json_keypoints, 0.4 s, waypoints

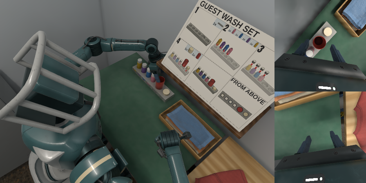R 328 -275 121, 17 0 -99, 0 -100 0, 64. L 601 74 129, 18 -30 -94, -86 -50 0, 72. Base. Camera 41 -383 939, 38 45 -81, 79 -61 4
{"right": {"points": [307.8, -275.2, 239.8, 327.9, -232.5, 121.7, 328.0, -316.8, 121.3]}, "left": {"points": [579.4, 109.6, 241.4, 561.2, 50.6, 128.8, 640.5, 96.6, 129.2]}, "base": [0.0, 0.0, 0.000]}

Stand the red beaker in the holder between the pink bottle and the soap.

{"right": {"points": [307.8, -275.0, 239.8, 327.9, -232.3, 121.7, 328.0, -316.6, 121.4]}, "left": {"points": [536.1, 141.5, 249.9, 520.2, 78.5, 137.2, 601.9, 137.2, 137.7]}, "base": [0.0, 0.1, 0.000]}
